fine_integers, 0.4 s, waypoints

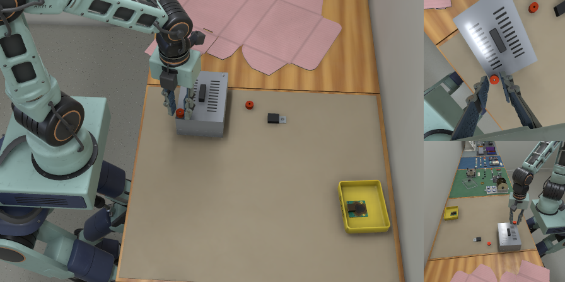R 284 116 93, 0 0 -100, 96 -28 0, 28. Base. Camera 417 -712 1176, -4 56 -82, 100 6 -1
28413,11638,9276,-25177,-18785,-74,2825,0,0,0

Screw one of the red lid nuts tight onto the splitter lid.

28413,11638,9476,-15485,-27309,-70,31,-50,11,0
